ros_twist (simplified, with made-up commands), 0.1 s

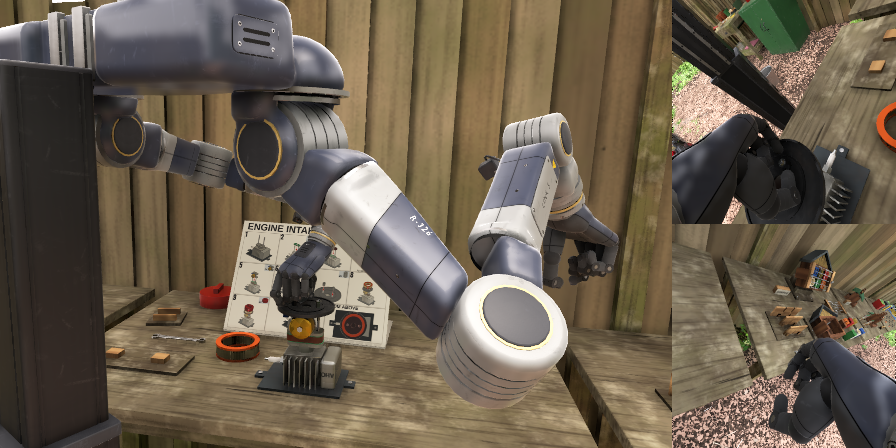R 433 -431 311, 0 0 -100, 94 -34 0, 11, tips 17 29 107, 18 66 108, 6 44 74, -10 40 66, -21 39 59. L 406 81 163, -1 0 -100, 100 -7 -1, 13, tips 18 -28 107, 17 -68 107, 7 -43 71, -10 -41 63, -21 -39 57. Base. Camera -352 -630 533, 77 62 -18, 63 -77 3

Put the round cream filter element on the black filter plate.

right_twist: {linear: {x: 0.000, y: 0.000, z: 0.000}, angular: {x: 0.00, y: 0.00, z: 0.00}}
right_gripper: {position: 0.011}
right_thumb: {thumb_x: 0.000, thumb_y: 0.000, thumb_z: 0.000}
right_index: {index_x: 0.000, index_y: 0.000, index_z: 0.000}
right_middle: {middle_x: 0.000, middle_y: 0.000, middle_z: 0.000}
right_ring: {ring_x: 0.000, ring_y: 0.000, ring_z: 0.000}
right_little: {little_x: 0.000, little_y: 0.000, little_z: 0.000}
left_twist: {linear: {x: 0.000, y: -0.001, z: 0.070}, angular: {x: 0.00, y: 0.00, z: 0.00}}
left_gripper: {position: 0.011}
left_thumb: {thumb_x: 0.000, thumb_y: 0.000, thumb_z: 0.000}
left_index: {index_x: -0.001, index_y: 0.012, index_z: -0.002}
left_middle: {middle_x: 0.000, middle_y: 0.000, middle_z: 0.000}
left_ring: {ring_x: 0.001, ring_y: -0.002, ring_z: 0.010}
left_little: {little_x: 0.004, little_y: 0.008, little_z: 0.011}
cmd_vel: {linear: {x: 0.000, y: 0.000}, angular: {z: 0.00}}
